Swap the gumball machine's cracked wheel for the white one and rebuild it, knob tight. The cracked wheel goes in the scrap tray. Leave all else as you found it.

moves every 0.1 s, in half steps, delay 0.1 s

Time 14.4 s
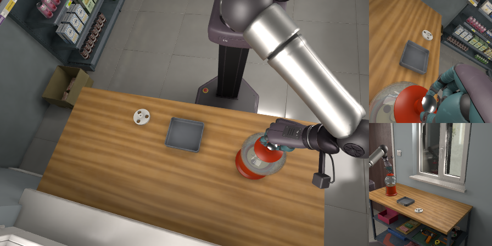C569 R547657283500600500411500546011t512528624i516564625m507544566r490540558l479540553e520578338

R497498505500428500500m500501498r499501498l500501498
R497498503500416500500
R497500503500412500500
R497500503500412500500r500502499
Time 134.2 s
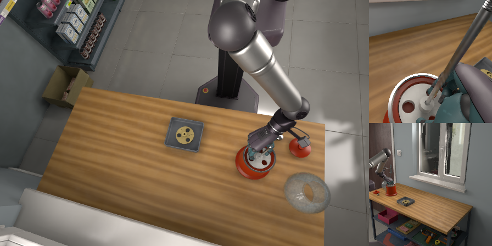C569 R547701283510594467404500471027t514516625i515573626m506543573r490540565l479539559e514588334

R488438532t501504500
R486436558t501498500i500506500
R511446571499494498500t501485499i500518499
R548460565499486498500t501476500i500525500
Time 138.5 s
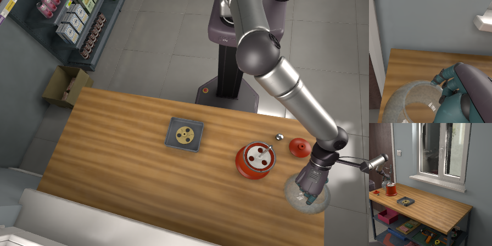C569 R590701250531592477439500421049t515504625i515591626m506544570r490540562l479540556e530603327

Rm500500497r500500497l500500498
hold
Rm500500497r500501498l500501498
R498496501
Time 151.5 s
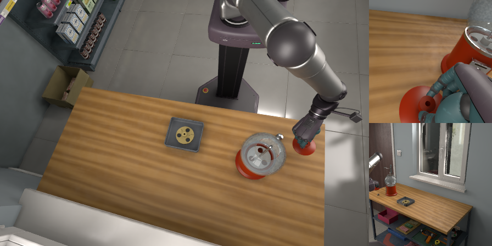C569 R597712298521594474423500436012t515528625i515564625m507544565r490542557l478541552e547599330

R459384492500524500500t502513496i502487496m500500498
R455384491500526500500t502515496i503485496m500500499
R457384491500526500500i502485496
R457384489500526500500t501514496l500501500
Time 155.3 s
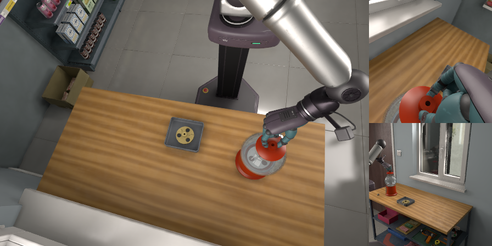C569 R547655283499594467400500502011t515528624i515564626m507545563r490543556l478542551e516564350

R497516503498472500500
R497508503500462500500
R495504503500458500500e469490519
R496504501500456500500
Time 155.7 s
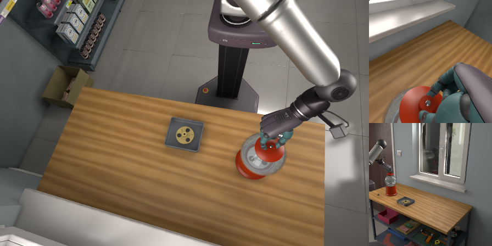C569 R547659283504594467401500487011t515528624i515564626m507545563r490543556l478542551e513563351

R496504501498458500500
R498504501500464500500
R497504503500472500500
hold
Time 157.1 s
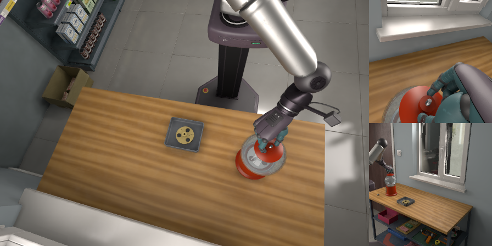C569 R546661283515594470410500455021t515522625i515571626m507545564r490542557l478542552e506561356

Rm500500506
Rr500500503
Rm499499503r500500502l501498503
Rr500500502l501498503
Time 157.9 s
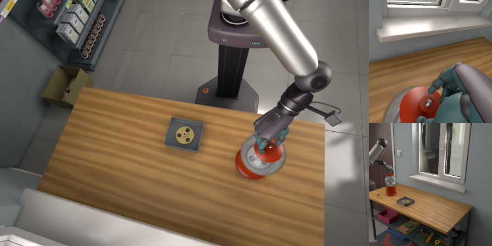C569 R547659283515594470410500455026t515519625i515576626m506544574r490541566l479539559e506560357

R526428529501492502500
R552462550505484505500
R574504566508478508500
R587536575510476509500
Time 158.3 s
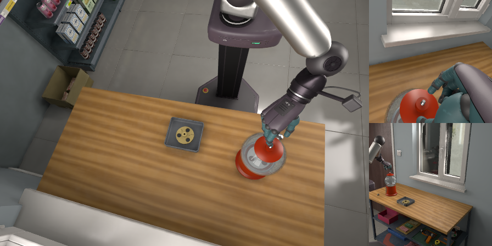C569 R551648287515595472413499451026t515519625i515575626m506544574r490541566l479539559e508554365

R587550575510474511500
R578564569510472511500e539530450
R568580560510472511500
R549600545510472509500
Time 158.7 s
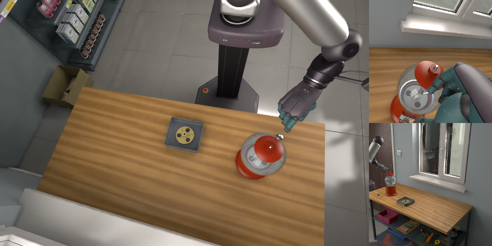C569 R567657301512597480422497437026t515519625i515575626m506544574r490541566l479539559e515556359

R534612529510474509500
R520620519510474509500
R515624516510474509500
R513624514508474508500e532584436
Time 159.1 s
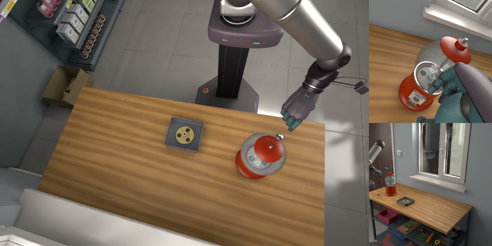C569 R575677307509599488434497425026t515519625i515575626m506544574r490541566l479539559e522567346

R513624514508474508500e533590440
R514624512508474510500e536594445
R514622512508476510500e539594452
R512616511506480508500
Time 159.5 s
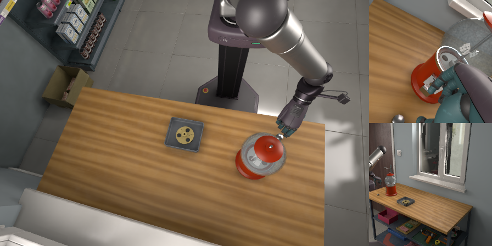C569 R577700309504600495448498415026t515519625i515575626m506544574r490541566l479539559e529583335

R508606510505484505500
R502588507
R501566504
R500538502500498500500
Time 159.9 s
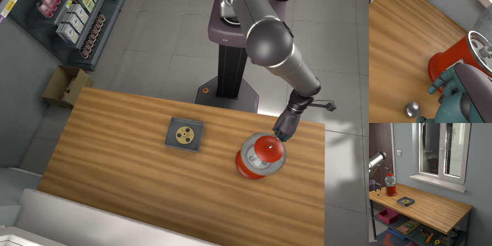C569 R579721311500600500458500409026t515519625i515575626m506544574r490541566l479539559e535599329

hold
R498502501
hold
hold
R500514502
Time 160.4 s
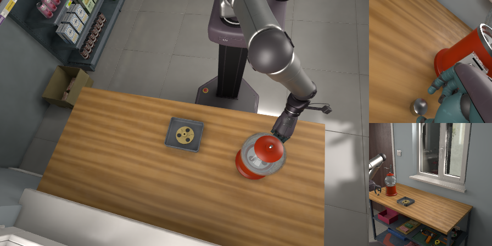C569 R579726311500600500459500409026t515519625i515575626m506544574r490541566l479539559e537603328

R499528504
R499536504
R497532503
R498522501
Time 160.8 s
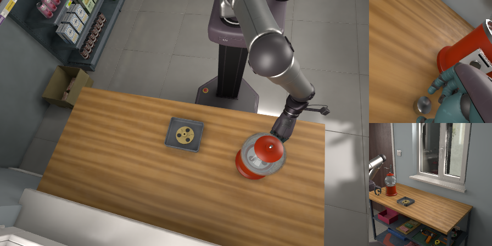C569 R579730311500600500458500409026t515519625i515575626m506544574r490541566l479539559e538607327

hold
hold
Rt501506500i500493500
Rt500512500i500487500
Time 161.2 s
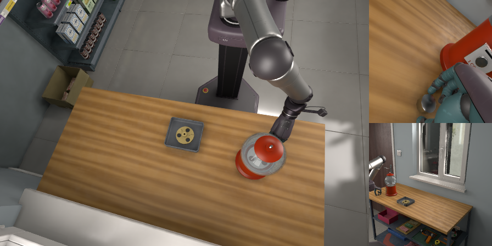C569 R579733311500600500458500409026t515519625i515575626m506544574r490541566l479539559e539609327

Rt500506500i500492500
Rt500506499i501492498m500500499
Rt501509498i502490497m500500497r500500497l500500498
Rt501512497i501489497l501500497
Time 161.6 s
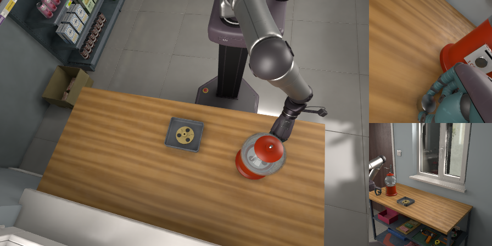C569 R579733311500600499458499409014t515526625i515567626m506544574r490541566l479539559e539609327

Ri501490497m500500497r500500497
Rt501512497i501489497m500500497r500500497l501501497
Rm500500497
Rm500500497r500500497l500500498
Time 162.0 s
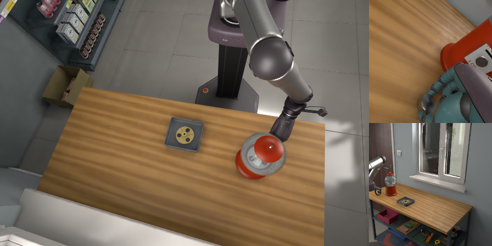C569 R579733311500600500459500409012t515528624i515566625m507544570r490541562l479539556e539609327

Rm500500497r500500497l500500498
hold
R500498502m500500497r499501498l500501498
R500484502
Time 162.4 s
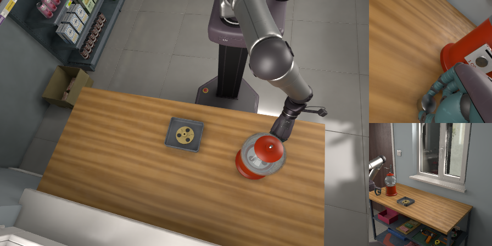C569 R579733311500600500458500409012t515528624i515566625m507544566r491541558l479540553e539609327

R500466502e487476503
R498436501m500501498r500501499l500501499e477452509
R496412501
R492390498500496500500
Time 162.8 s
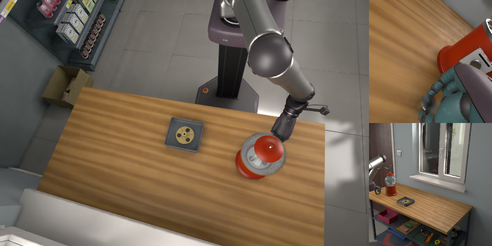C569 R579728311500600500458500409012t515528624i515566625m507544563r490542557l479541552e537605327

R491378496500490500500r500501499
R487374493500486500500
R485372492500484500500e447390555
R484372490500484500500e445394563
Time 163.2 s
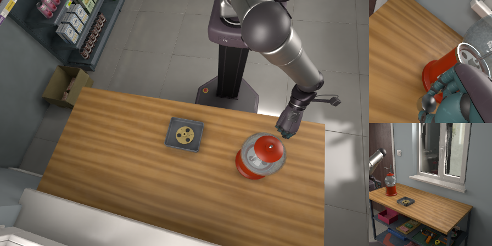C569 R578706310500600499463500407012t515528624i515566625m507545562r490543556l478541551e530586334

R484372490500484500500e447398573
R484372490500484500500e453402583
R484374490500482500500e453408591
R477376484500482500500e454418596
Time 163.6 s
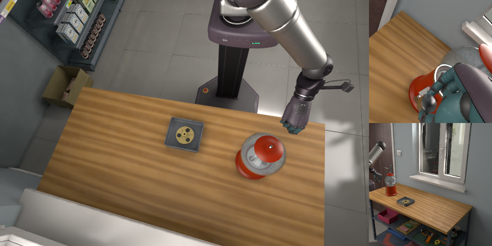C569 R575683307500600499473500404012t515528624i515566625m507545562r490543556l478541551e521567347

R468380478500482500500e453430598
R452394461500482500500
R435410447500482500500
R419432435500482500500
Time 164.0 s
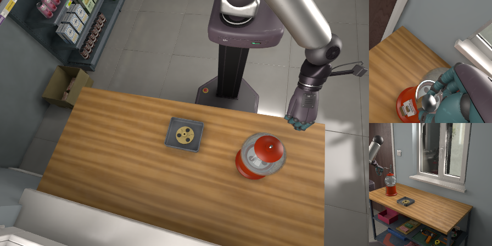C569 R570661303500600500484500401012t515528624i515566625m507545562r490543556l478541551e512553364

R410446429500482500500
R409458428500482500500
R416470432500484500500
R440498452500490500500
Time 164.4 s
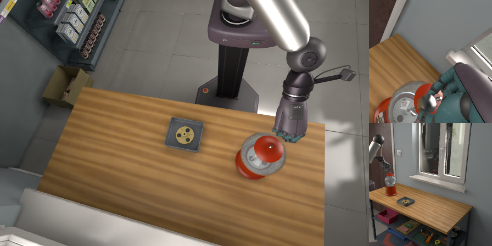C569 R555650290500600500495500400012t515528624i515566625m507545562r490543556l478541551e501552372

R465522475
R485526492
hold
hold
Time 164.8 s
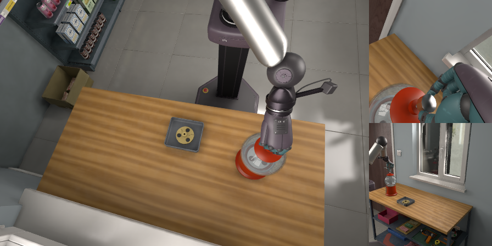C569 R546652283500600500499500400012t515528624i515566625m507545562r490543556l478541551e495556370

hold
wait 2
R502500500
R504504501
R502508500
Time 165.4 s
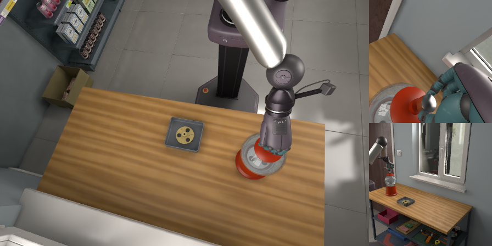C569 R546653283500600500499500400012t515528624i515566625m507545562r490543556l478541551e495556370

R500508502
R498508501
R500508502
R500510502
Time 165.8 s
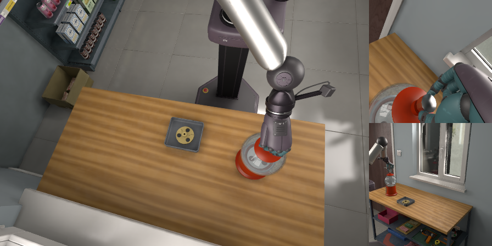C569 R547655283500600500500500400012t515528624i515566625m507545562r490543556l478541551e496556369

R499508504
R499506504
hold
hold
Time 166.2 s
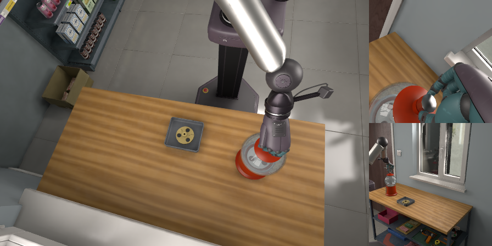C569 R547656283500600500499500400012t515528624i515566625m507545562r490543556l478541551e496557368

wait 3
R501498502
hold
hold
R501498502t502515496i502486496
R501498502498510500500t502516495i502485496
R501500502500546500500
R501500502500584500500
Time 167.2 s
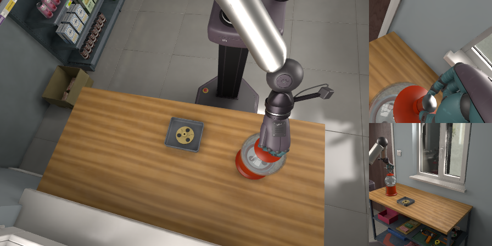C569 R547657283500600500495500400012t514528624i515566625m507545562r490543556l478541551e496557368

R500498500500612500500
R500498500500624502500
R500498502500628502500
R500498502500630502500
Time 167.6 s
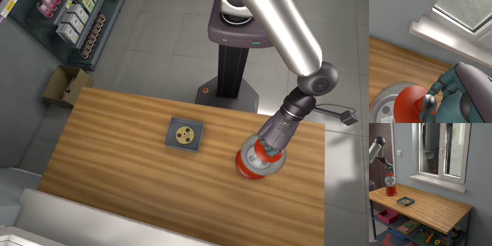C569 R547657283501600500433501426012t513528624i515565625m507545562r490543556l478541551e509556361

R499498504500630502500
R499498504500628500500t505516496
R499498504502628500500
R499498504502622500500t504513497i502488497
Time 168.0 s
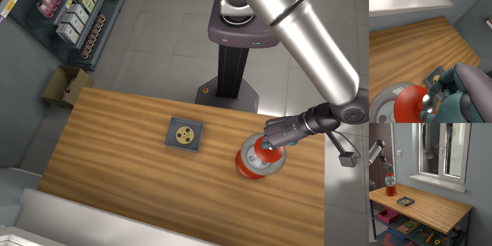C569 R547657283501600499400501498012t514529624i515566625m507545562r490543556l478541551e521565348

R499500504502586500500t501505499i501495499
R499500504500534500500t498499500i500501500
R499500504500470500500t499496500i500502500
R499500504500418500500t499495500i500504500
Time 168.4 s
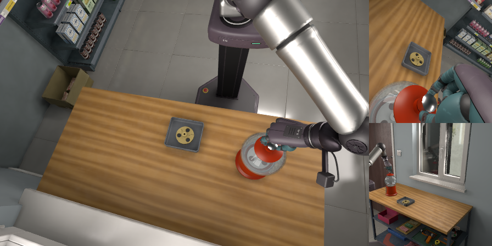C569 R547657283500600500409500541014t514527624i515568626m507545562r490543556l478541551e526573341

R499498504500386500500t500492500i500508500m500499505r500499504l501498502
R497496503500374500500t501494500m500498507l500498505
R497496503500372500500i500503499m500498507r500497504l500498505
R497498503498374500500m500500506r500499505
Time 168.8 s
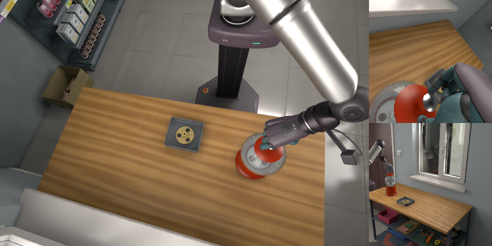C569 R547657283500600500404500472024t514520624i515576626m507543568r490542560l478539554e521564349

R499498504498374500500i500499500m499501505r500499505
R499498504498374500500t500505500i500496500r500500504l501500503e420472565
R499498504498372500500i500490500
R498498501498378500500i500495500m500500501
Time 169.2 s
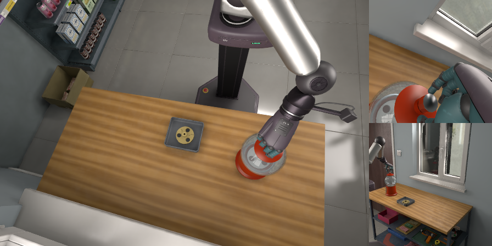C569 R547657283500600500454500411021t515522624i515573625m506543574r490540565l479539558e509556361

R498496501498416500500t500503500i500496500
R498496501498464500500t500503500i500501500
R500496502499496498500t500503500
R500498502500512498500t501501500i501496500
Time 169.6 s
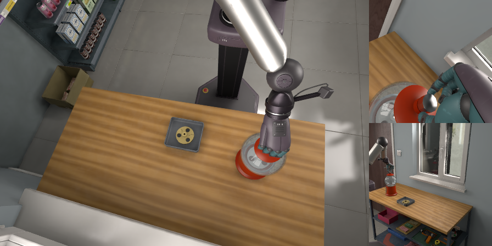C569 R547657283499600500499500400016t515526624i515570625m506543574r490540566l479539559e497557368

R498500501500546498500t501507498i501489498m500500498r500500498l500501499
R498500501500586500500t502513497i502484496m500500497r500500497l500500497
R500498502500614500500t501512497m500500497r500500497l501500497
R500498502500624502500t501513497i502485496m500500497r500500497l501501497
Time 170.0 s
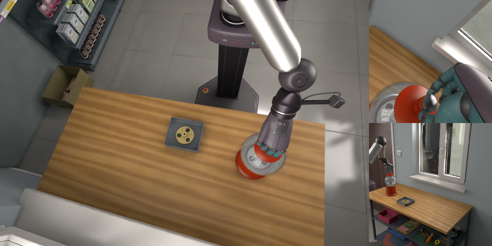C569 R547657283501600500465500407013t515528624i516567625m506543572r490540563l479539557e502555365

R500498502500626502500m500500497r500500497l501501498
R499498504500626502500m500500497r500500497l500500498
R499498504500626500500t503514496m500500497r500500497l500500498
R499498504502626500500
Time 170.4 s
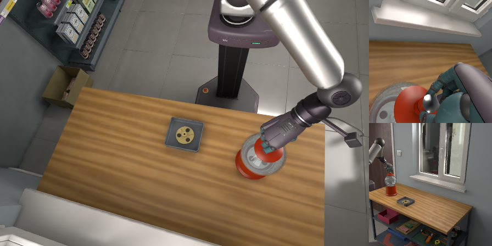C569 R547657282500600499408500460012t513528624i516566625m506543568r490540560l479540554e516560354

R499498504502626500500t504514496m500500497r500501498l500501498
R501498504502622500500t503511497i501489497
R501498504500584500500t501504499i500496499m501500500r499500500l501500500
R499498504500532500500t499499500i500501500m500500502r500499501l500499501
